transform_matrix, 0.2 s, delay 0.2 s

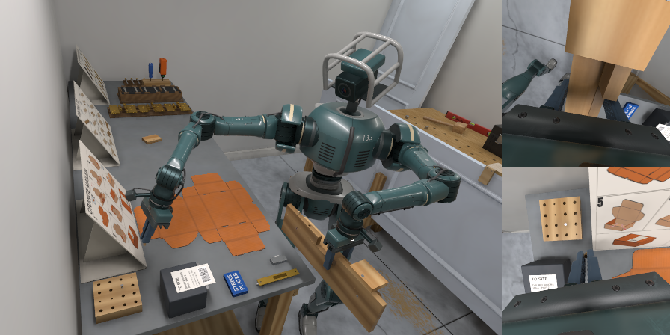R 508 -594 150, 21 -27 -94, -77 -64 1, 6. L 498 -27 178, 0 0 -100, 57 -82 -1, 58. Base. Camera 1238 -302 889, -86 -2 -52, -10 99 14
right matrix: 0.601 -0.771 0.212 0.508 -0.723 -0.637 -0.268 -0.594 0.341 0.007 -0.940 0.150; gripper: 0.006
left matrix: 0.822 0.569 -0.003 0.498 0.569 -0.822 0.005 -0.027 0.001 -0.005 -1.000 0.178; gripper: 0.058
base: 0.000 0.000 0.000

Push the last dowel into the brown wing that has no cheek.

right matrix: 0.601 -0.771 0.212 0.508 -0.723 -0.637 -0.268 -0.594 0.342 0.007 -0.940 0.150; gripper: 0.000
left matrix: 0.822 0.569 -0.003 0.498 0.569 -0.822 0.000 -0.027 -0.002 -0.002 -1.000 0.180; gripper: 0.018
base: -0.017 -0.003 -0.038
